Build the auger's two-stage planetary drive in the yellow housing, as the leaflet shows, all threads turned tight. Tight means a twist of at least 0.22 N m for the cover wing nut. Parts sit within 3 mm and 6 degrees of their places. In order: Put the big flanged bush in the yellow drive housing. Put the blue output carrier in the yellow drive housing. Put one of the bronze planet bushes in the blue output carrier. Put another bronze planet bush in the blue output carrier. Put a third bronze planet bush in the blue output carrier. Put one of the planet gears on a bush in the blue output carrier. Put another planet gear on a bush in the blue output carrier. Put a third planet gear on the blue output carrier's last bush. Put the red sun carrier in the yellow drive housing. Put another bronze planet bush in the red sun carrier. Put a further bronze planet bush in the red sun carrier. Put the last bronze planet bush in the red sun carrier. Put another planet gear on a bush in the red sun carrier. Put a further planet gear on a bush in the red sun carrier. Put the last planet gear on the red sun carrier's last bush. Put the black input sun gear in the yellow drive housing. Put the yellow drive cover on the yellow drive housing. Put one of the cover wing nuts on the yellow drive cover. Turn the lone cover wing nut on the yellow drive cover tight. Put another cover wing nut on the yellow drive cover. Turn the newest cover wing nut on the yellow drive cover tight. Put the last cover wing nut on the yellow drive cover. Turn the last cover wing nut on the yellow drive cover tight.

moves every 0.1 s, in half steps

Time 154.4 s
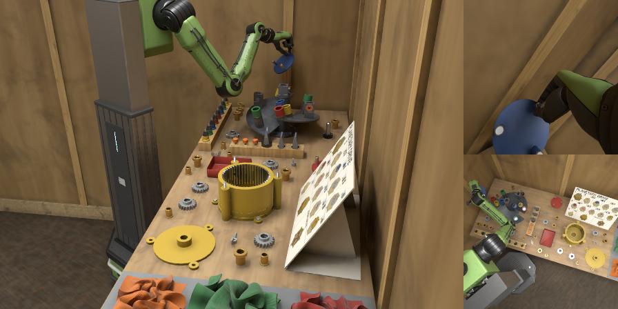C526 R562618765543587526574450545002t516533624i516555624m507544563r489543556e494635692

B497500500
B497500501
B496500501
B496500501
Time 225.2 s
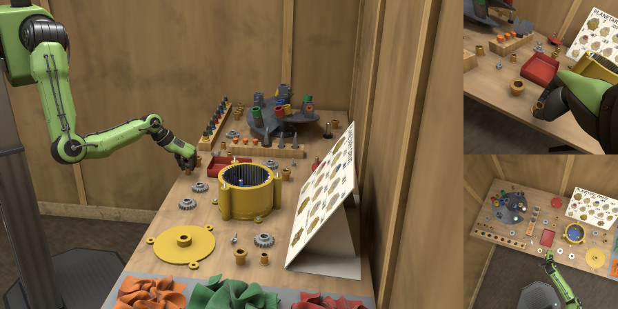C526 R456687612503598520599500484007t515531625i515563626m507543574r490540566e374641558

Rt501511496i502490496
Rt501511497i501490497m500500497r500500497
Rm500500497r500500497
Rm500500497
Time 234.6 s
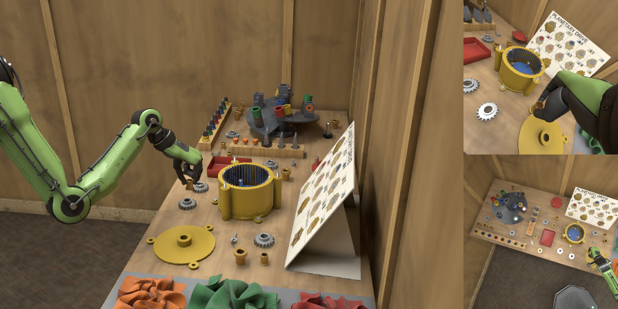C526 R468655530497600506600503503006t515533624i515562625m507545563r490542556e400640478

hold
hold
hold
hold
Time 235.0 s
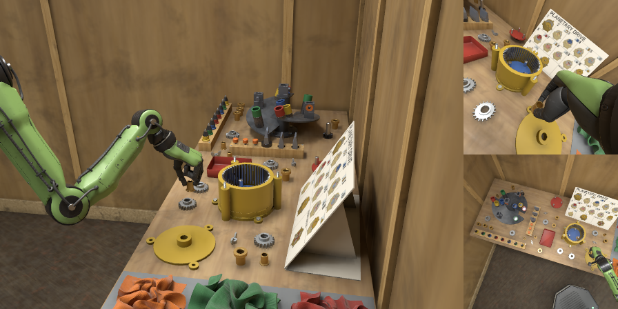C526 R468655529497600506600503502006t515533624i515562625m507545563r490542556e400640477

R515498508
R534494520502502498500
R556488533506502499500
R573484542506504499500
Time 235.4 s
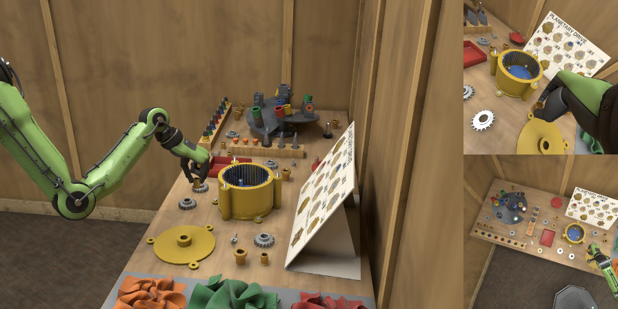C526 R475654533497600508600503501006t515533624i515562625m507545563r490542556e404639482

R582478549508504497500
R584474553510502497500
R584472555510502497500
R583474557510500497500
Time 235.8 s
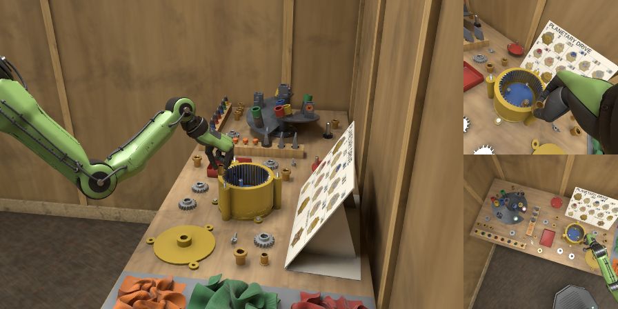C526 R492649544498599514600502499006t515533624i515562625m507545563r490542556e415631495

R574492554508498497500
R563510546508498497500
R544518534506498497500
R527514524
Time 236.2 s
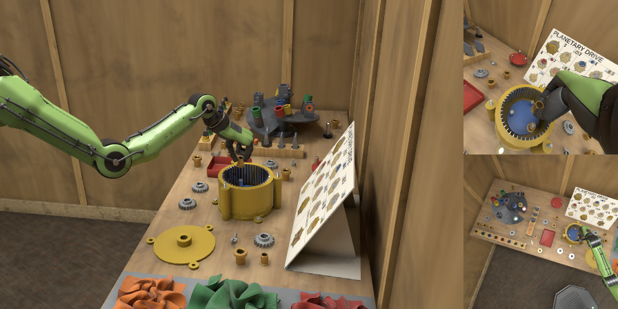C526 R506649554499598520600501501006t515533624i515562625m507545563r490542556e422622504

R511508511502500498500
hold
hold
R500500498
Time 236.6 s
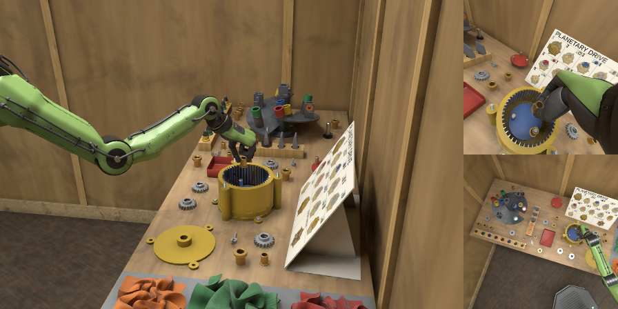C526 R507650556500598521600500501006t515533624i515562625m507545563r490542556e423622505

hold
hold
hold
R496506518500494500500
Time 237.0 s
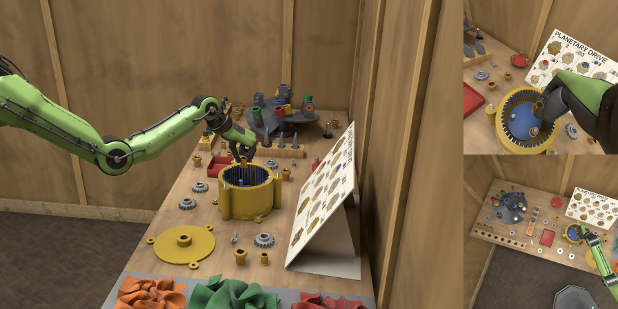C526 R507650556500598521600500501006t515533624i515562625m507545563r490542556e423622505

R493516535500490500500
R491528553500484500500
R492538560500482500500
R495550542500488500500
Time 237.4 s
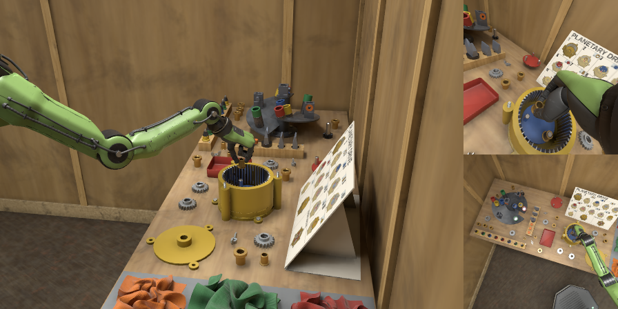C526 R505657567497598520599500512006t515533624i515562625m507545563r490542556e422620511

R498556518500494500500
R500550502
R498540500
R498522500
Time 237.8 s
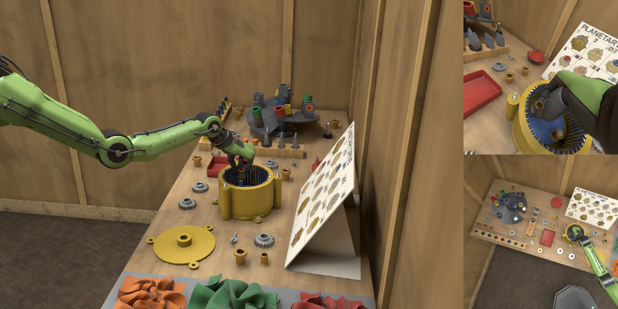C526 R505667568497598521599501514006t515533624i515562625m507545563r490542556e421620512

R500506502500500498500
hold
R500500500
R498500500500500500500
hold
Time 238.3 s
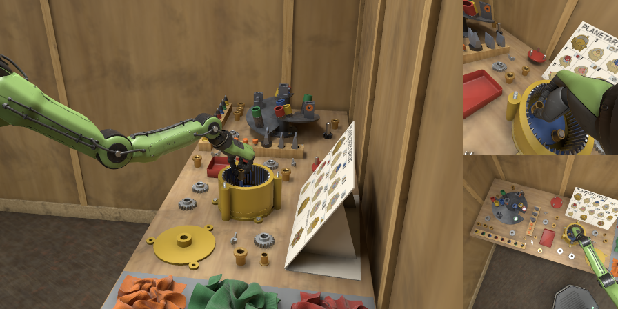C526 R505667568497598521599500514006t515533624i515562625m507545563r490542556e421620512

hold
R500500500
R500502500
R500504500
R500506500
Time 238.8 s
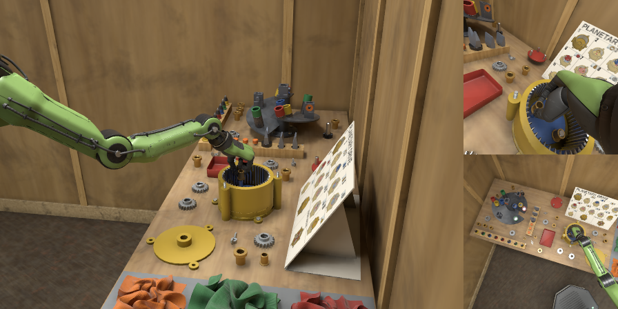C526 R505668568497598521599500514006t515533624i515562625m507545563r490542556e421620512

R500506500
R500506500
R500506500
R500506500
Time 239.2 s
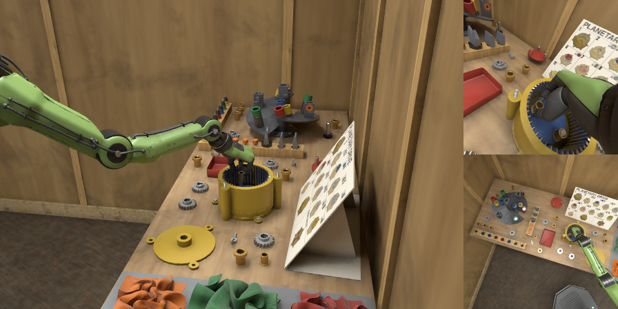C526 R505669568497598521599500514006t515533624i515562625m507545563r490542556e421620512

R500506500
R500508500
R502510500
R500510500
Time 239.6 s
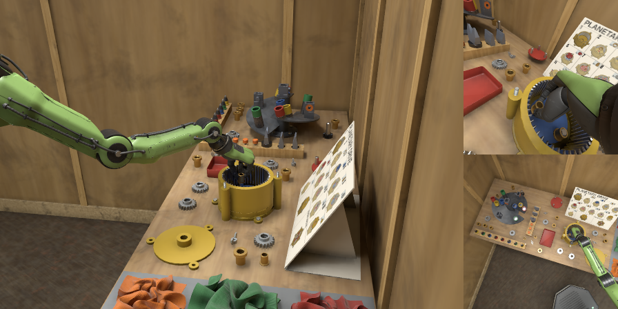C526 R505671568497598521599500514006t515533624i515562625m507545563r490542556e421620513

R500510500
R500510500
R500510500
R500510500
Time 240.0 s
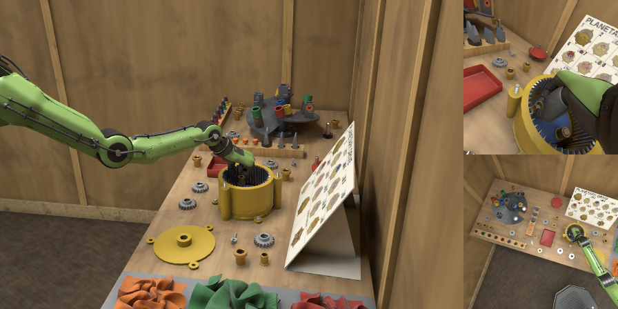C526 R505673568497598521599500514006t515533624i515562625m507545563r490542556e421620513

R500512500500498500500
R500510500
R500510500
R500506500500500500500
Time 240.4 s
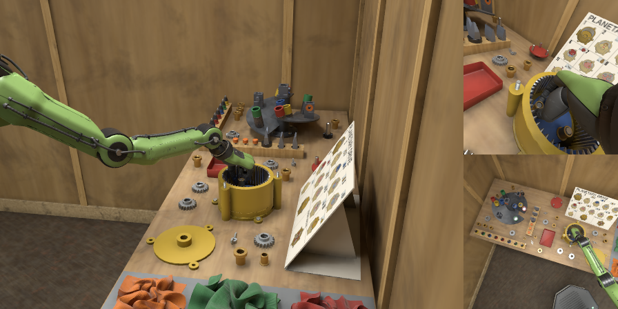C526 R505676568497598521599500515006t515533624i515562625m507545563r490542556e421620513

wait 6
R500498498
hold
hold
hold
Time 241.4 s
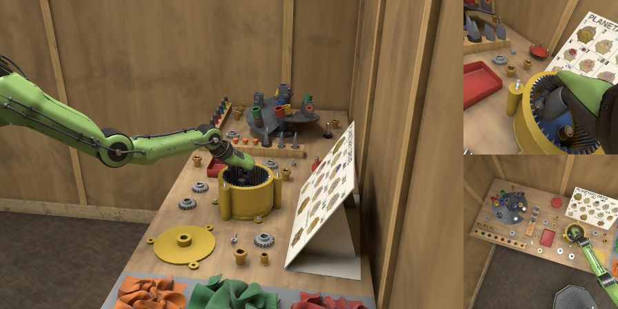C526 R505676568497598521599500515006t515533624i515562625m507545563r490542556e421620513

Rt501508498i501492498r500501499
Rt500503499i500497499r500501500
Rt500499500i500501500r500499500
Rt500498500i500502500r500499501
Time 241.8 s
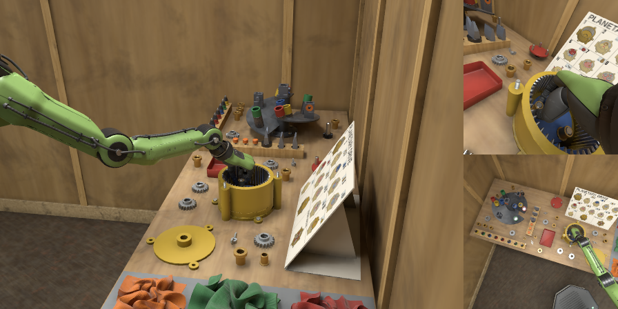C526 R505676567497598521599500515008t515531625i515564625m507545563r490542556e421620513

Rt500498500i500502500
hold
R500496500t500499500m500500501
R500480500t500499500m500499505r500499504
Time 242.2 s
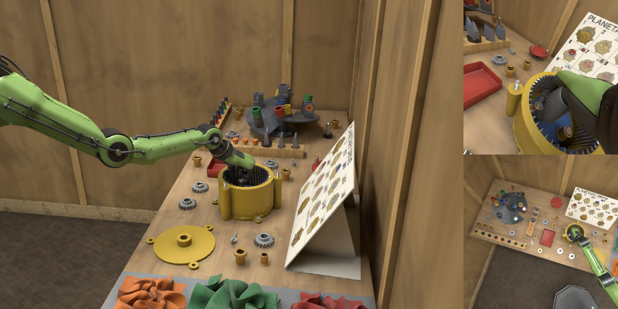C526 R505675567497598521599500515010t515530625i515565625m507545564r490542557e421620513

R500460500500502500500m500499504r500499505
R501434492500504500500m499499507r500499506
R504416482500508500500r500499505
R511414463502516502500m499500505r500499504
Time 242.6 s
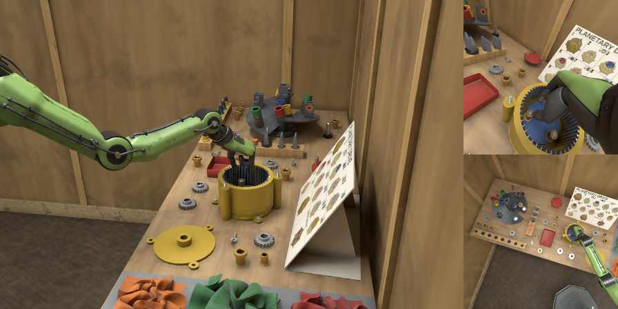C526 R506660565498598521599500510010t515529625i515565625m506543571r490540564e421621511

R515426443504524502500m500500502
R515450427506530503500m500500502
R515470417506534503500
R512478419508534501500m500501502
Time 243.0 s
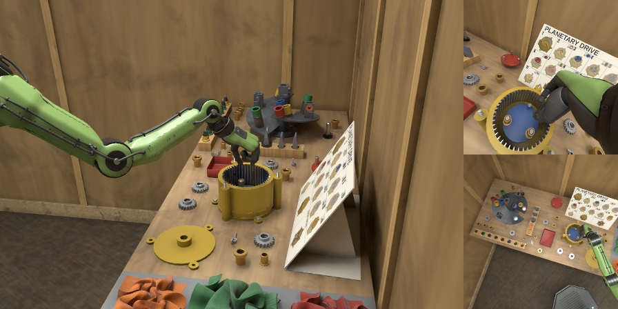C526 R510651549502597525599501488010t515529625i515565625m506543573r490540566e423622502

R509480427506532499500
R507484444504524499500
R505488462502516500500
R501494480502508500500
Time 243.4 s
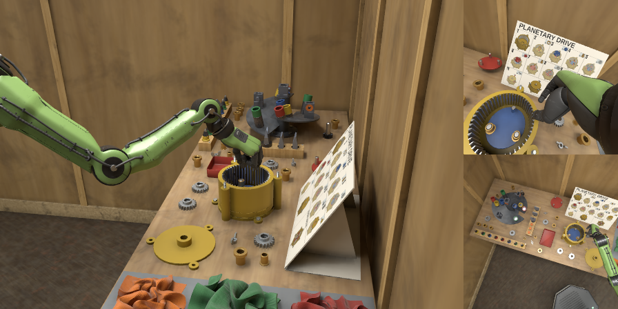C526 R511647539507596528596501472011t515529625i515565625m506544574r490540566e424623494

hold
R500502498500500500500
R500500500
hold
B502500507
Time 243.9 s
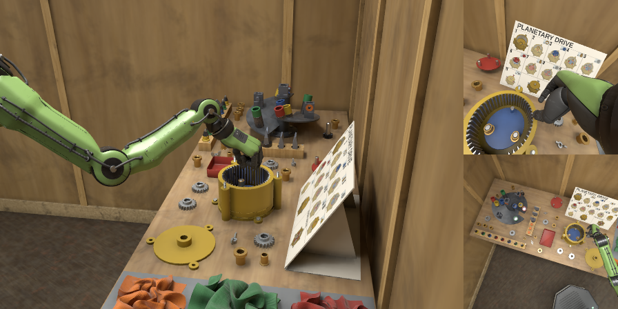C526 R511647539507596528596501472011t515529625i515565625m506544574r490540566e424623494

B506500520
R501500504 B511500535
B516501548
R501502506 B520501560
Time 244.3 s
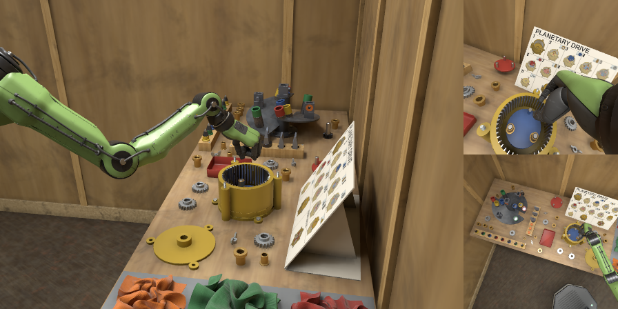C526 R511647558504596529598501480011t515529625i515565625m506544574r490540566e428623506

B522501568
B523502572
B524502575
B524502574
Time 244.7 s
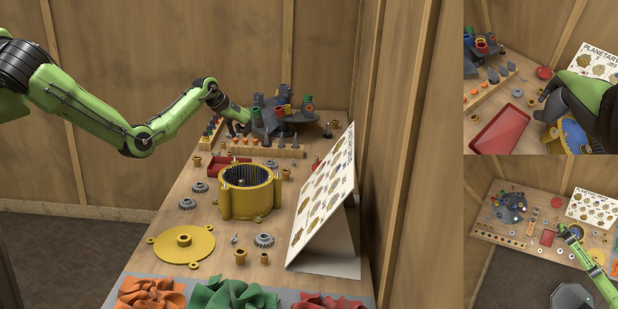C526 R503647603498596529600502502011t515529625i515565625m506544574r490540566e433623534

R500500502 B523502570
B521501565
B518501556
R498498498 B514501545
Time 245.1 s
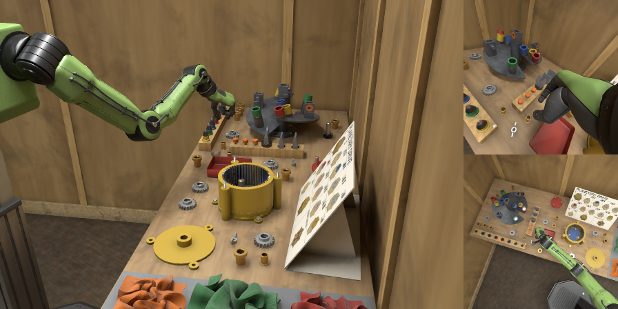C526 R487648642493596528598502521011t515529625i515565625m506544574r490540566e432623561

B510501532
R501498496 B506500516
R503498494
hold
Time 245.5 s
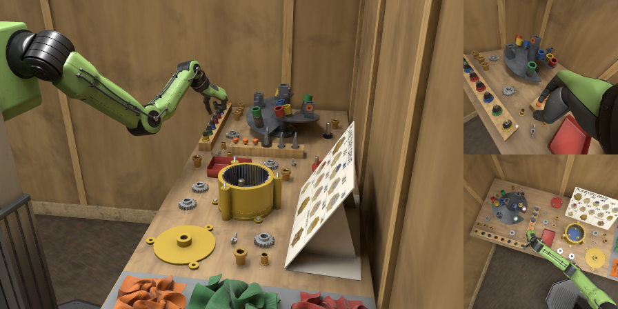C526 R481647654491596527596501527011t515529625i515565625m506544574r490540566e431623569

hold
hold
hold
hold
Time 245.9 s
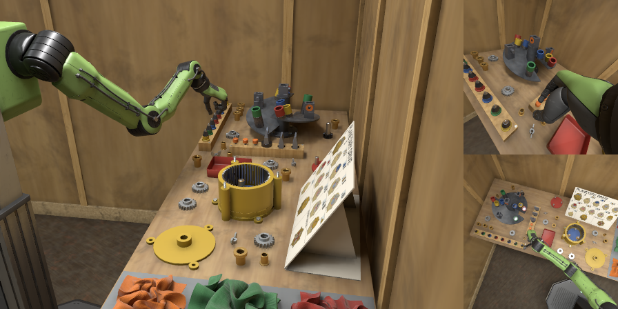C526 R482647653491596527596501526011t515529625i515565625m506544574r490540566e431623569

hold
hold
R505510491500504500500t500496500i500503500
R514524482502508500500
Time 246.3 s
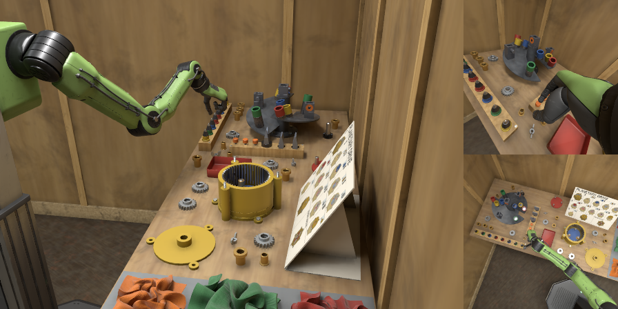C526 R482648653491596527597501525012t515528625i515566625m506544575r490540566e431623568

R524538469504514501500
R532546458506518501500
R537554446506522501500
R538556442508522499500
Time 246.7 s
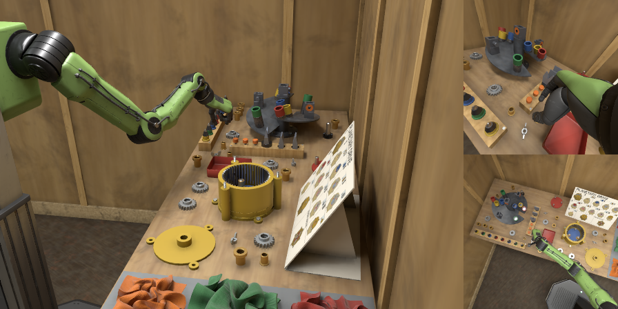C526 R488657644495595532599501513016t515525625i515568625m506544575r490540566e433627560

R535552444508520499500
R531542449506516499500
R523530459504512499500
R516520472504508499500
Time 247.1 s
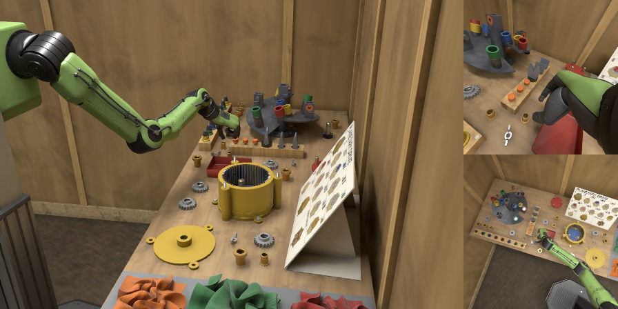C526 R495667634499593537600500501016t515525625i515568625m506544575r490540566e434629551

R508510485
R503502494500502500500
hold
hold
hold
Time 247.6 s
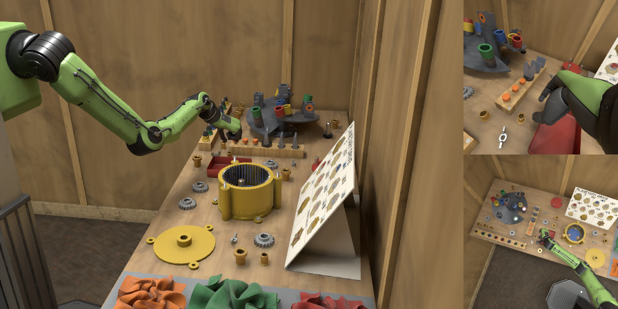C526 R496668632501593538600500499016t515525625i515568625m506544575r490540566e435629549

R499512510500496500500
R495526520500490500500
R494542531500486500500
R495550538500486500500
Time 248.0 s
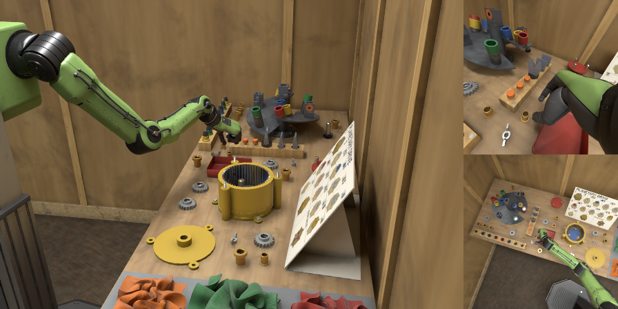C526 R496673636498593537600500505016t515525625i515568625m506544575r490540566e433630552

R496550534500486500500
R497542524500488500500
R496534512
R498528504500496500500
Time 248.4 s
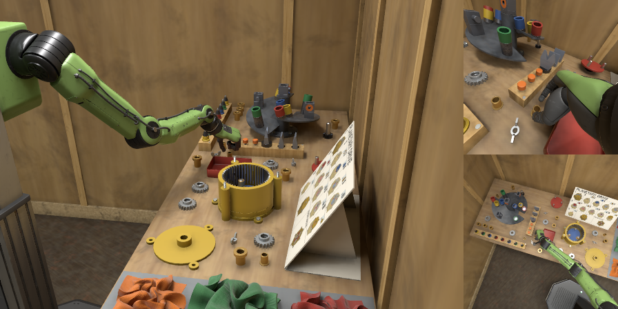C526 R494683642495593537599500513016t515525625i515568625m506544575r490540566e431628559

R500524500
R500520500500498500500
R500512500
hold
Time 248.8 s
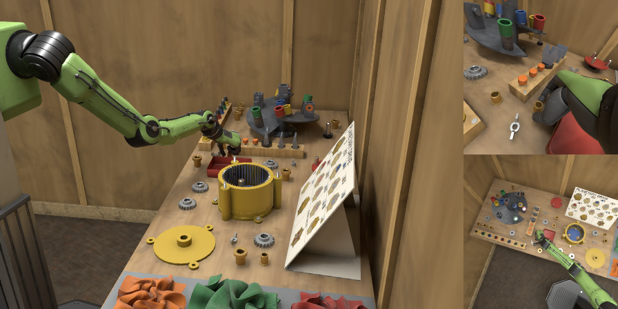C526 R494687642494593537599500514016t515525625i515568625m506544575r490540566e431628560

hold
Rt501506500i500496500
R500500498i500495500
Rt500506500i500495500
Rt500505500i500495500
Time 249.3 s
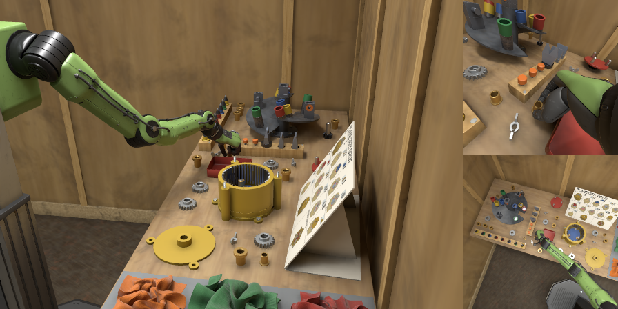C526 R494687641494593537599500514009t515530625i516564626m506544575r490540566e431628560

Rt499505500i500495500
Rt500503499i500497499m500500499
Rt501507497i501493497m500500497r500501498
Rt501510496i501490496r500500497
